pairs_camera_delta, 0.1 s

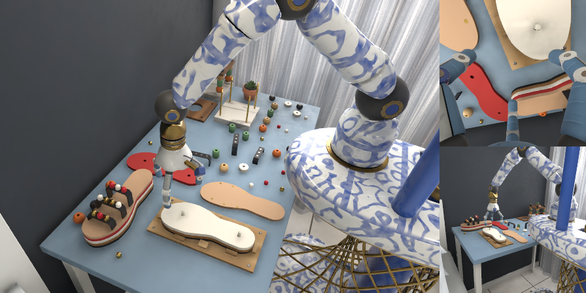R -120 105 848, -6 76 65, -94 17 -29, 113, tips 0 -65 146, 55 32 146, -56 32 147. Base. Camera 1490, 6 -76 -65

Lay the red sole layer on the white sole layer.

position x=-29 y=-30 z=+33 rotation rx=+0.3 ry=+0.1 rz=+0.4 grip=+1 thumb thumb_x=+0 thumb_y=+0 thumb_z=+0 index index_x=+0 index_y=+0 index_z=+0 middle middle_x=+0 middle_y=+0 middle_z=+0 | base forward=+0 left=+0 turn_left=+0.0
